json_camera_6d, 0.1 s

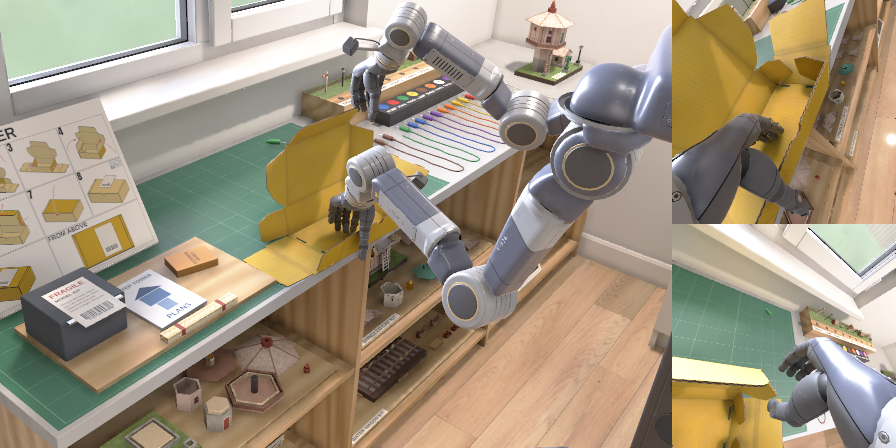R 62 -240 1603, -4 87 49, -41 -46 79, 42, tips 15 18 124, 21 75 125, 4 75 125, -13 76 121, -28 78 109. L 42 32 1528, -7 88 47, 19 47 -86, 96, tips 14 10 124, 21 -104 124, 5 -102 126, -13 -104 122, -28 -102 103. Base. Camera 1572, 6 -86 -50
{"right": {"position": [0.062, -0.240, 1.603], "rotation": [-0.910, 0.170, -0.380, -0.414, -0.458, 0.787], "gripper": 0.042, "thumb": [0.015, 0.018, 0.124], "index": [0.021, 0.075, 0.125], "middle": [0.004, 0.075, 0.125], "ring": [-0.013, 0.076, 0.121], "little": [-0.028, 0.078, 0.109]}, "left": {"position": [0.042, 0.032, 1.528], "rotation": [0.979, -0.032, 0.199, 0.191, 0.470, -0.862], "gripper": 0.096, "thumb": [0.014, 0.010, 0.124], "index": [0.021, -0.104, 0.124], "middle": [0.005, -0.102, 0.126], "ring": [-0.013, -0.104, 0.122], "little": [-0.028, -0.102, 0.103]}, "base": [0.000, 0.000, 0.000]}

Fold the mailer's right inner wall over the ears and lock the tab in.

{"right": {"position": [0.061, -0.225, 1.618], "rotation": [-0.904, 0.183, -0.386, -0.427, -0.430, 0.796], "gripper": 0.036, "thumb": [0.015, 0.022, 0.124], "index": [0.021, 0.073, 0.125], "middle": [0.004, 0.074, 0.125], "ring": [-0.013, 0.074, 0.121], "little": [-0.028, 0.076, 0.109]}, "left": {"position": [0.042, 0.047, 1.534], "rotation": [0.980, -0.045, 0.192, 0.194, 0.412, -0.890], "gripper": 0.096, "thumb": [0.015, 0.010, 0.124], "index": [0.021, -0.104, 0.124], "middle": [0.002, -0.112, 0.126], "ring": [-0.012, -0.104, 0.122], "little": [-0.028, -0.102, 0.103]}, "base": [0.000, 0.000, 0.000]}
